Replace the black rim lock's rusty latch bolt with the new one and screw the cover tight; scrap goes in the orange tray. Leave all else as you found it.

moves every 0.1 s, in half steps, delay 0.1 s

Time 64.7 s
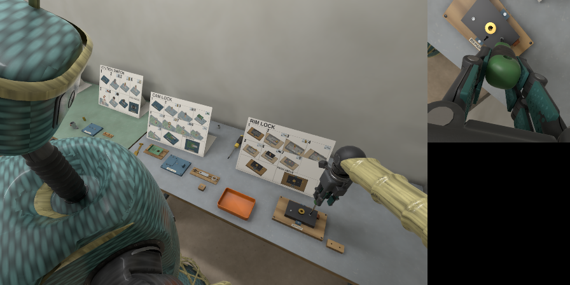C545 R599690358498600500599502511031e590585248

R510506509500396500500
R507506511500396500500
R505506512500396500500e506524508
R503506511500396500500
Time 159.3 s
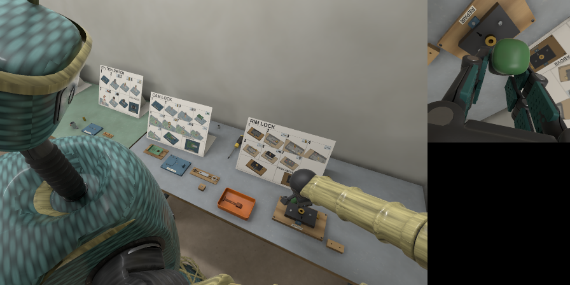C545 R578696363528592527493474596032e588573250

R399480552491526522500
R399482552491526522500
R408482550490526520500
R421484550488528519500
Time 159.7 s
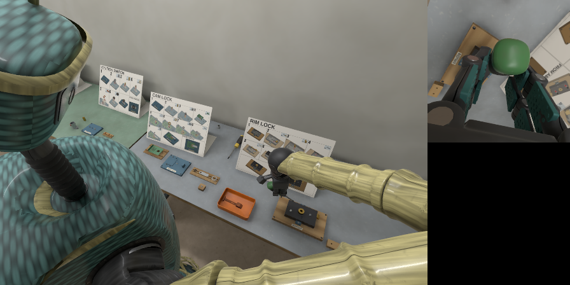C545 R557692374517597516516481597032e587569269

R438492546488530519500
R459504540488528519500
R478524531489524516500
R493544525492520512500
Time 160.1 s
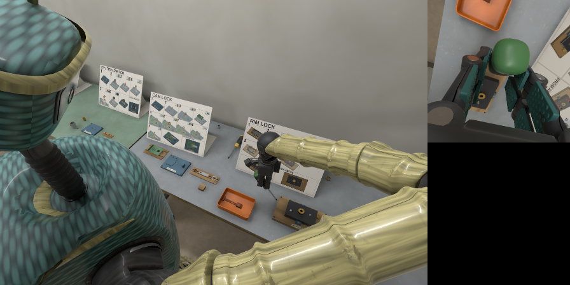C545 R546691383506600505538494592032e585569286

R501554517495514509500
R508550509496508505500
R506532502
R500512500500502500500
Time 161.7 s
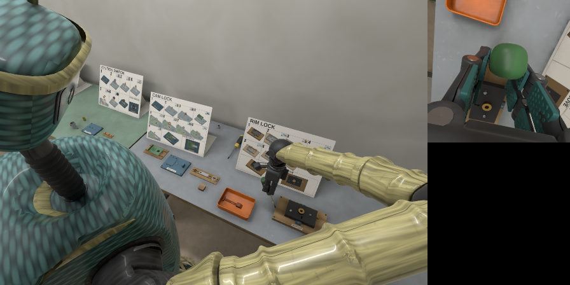C545 R555703382498600501547500588032e589581286

R541488481
R539490480
R535492481
R532494482
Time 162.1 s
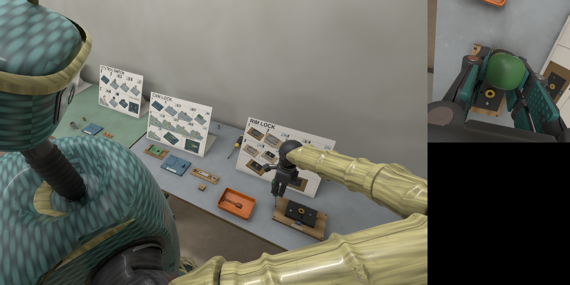C545 R563701377499600501547500588031e590579279

R527498485
R520498489
R510494495
R502486501499496498500
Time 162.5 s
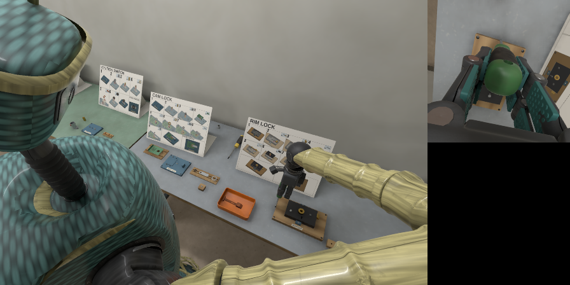C545 R568700375499600501547500588031e590580274

R501466502499476498500
R508448502499454498500
R516442503500432500500
R525452499500416500500
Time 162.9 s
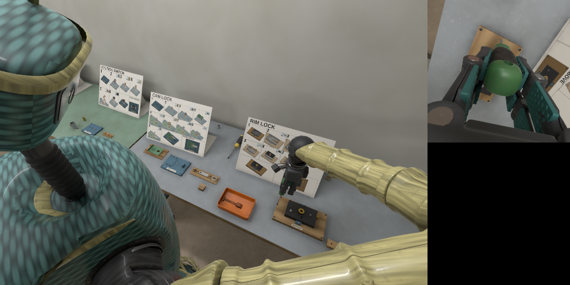C545 R570692375500600500524500597030e589577272

R539474495500410500500
R549494489500412500500
R548506485500420500500
R541506487500432500500
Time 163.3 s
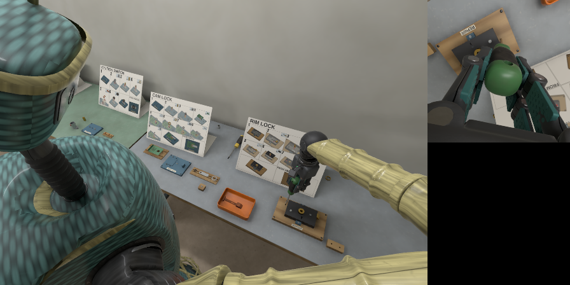C545 R578688373500600500460500592030e590578265

R524502490501460498500
R509500497501486498500
hold
hold
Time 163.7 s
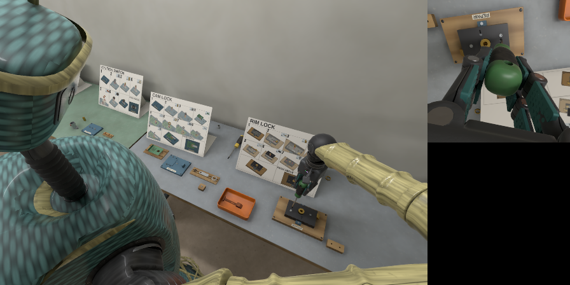C545 R583688371500600500439500579030e591581261

R493506494
R488512490501500498500
R490512493
R496510499
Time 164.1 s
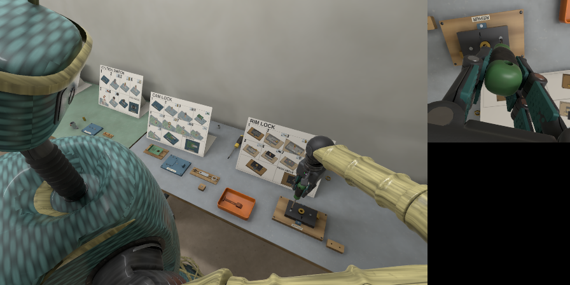C545 R582690370501600500439500579030e591581261

R499510502
R500510500500506500500
R499508496500542500500
R503508490500582500500
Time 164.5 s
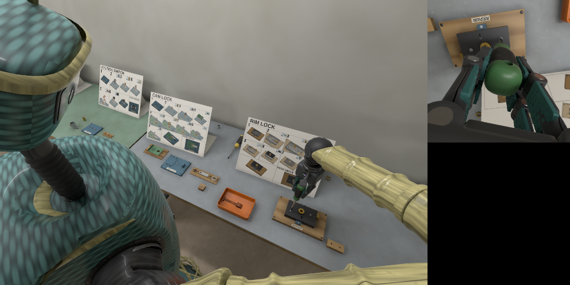C545 R582691370502600500443501582030e591582262

R503508490499600502500
R501508490499606502500e499494498
R499506489499606502500e498496499
R495506488500604500500
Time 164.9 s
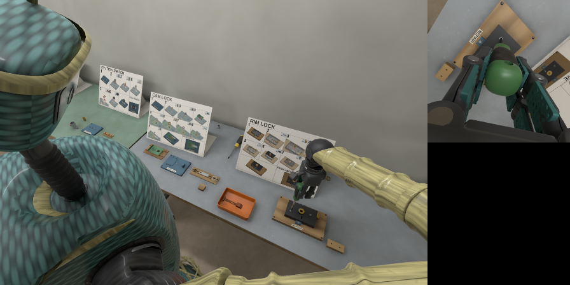C545 R582692368501600499514501599030e591579262

R495506490500604500500
R493506489499606502500
R492506491499606502500
R490506493499604502500
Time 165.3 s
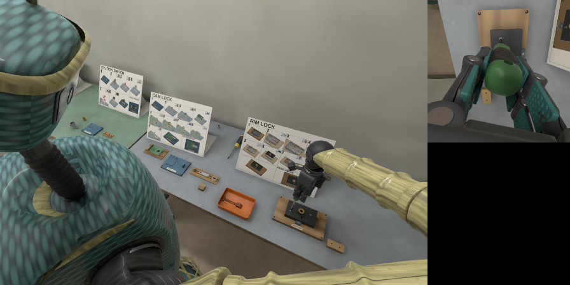C545 R581692365500600499579501561030e589576261

R488506497498604501500
R488506499498604501500
R487506500498604501500e494484513
R487506502498604501500e494486513
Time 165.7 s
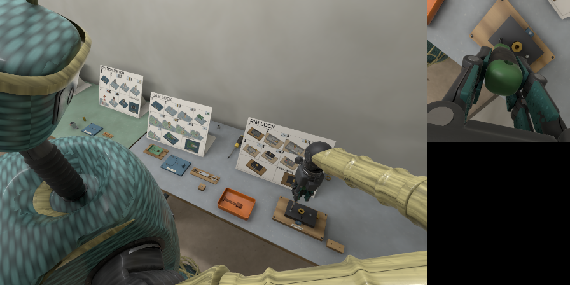C545 R579692365499600499599501488030e588571263

R489506503499604502500
R490506505499604502500
R491506508498606501500
R493506510498606501500
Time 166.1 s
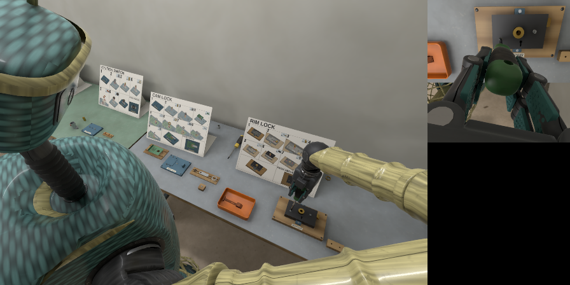C545 R577692366499600500563501422030e586566266

R495506511499604502500
R497506512499604502500
R499506512499604502500
R500506513499608502500
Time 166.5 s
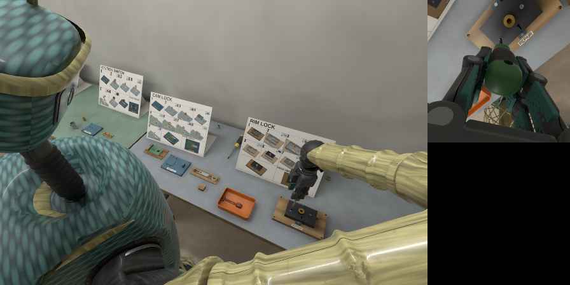C545 R576692368499600501490501400030e582560273

R503506511499610502500
R505506510499612502500
R508504509500606500500
R505496504500568500500
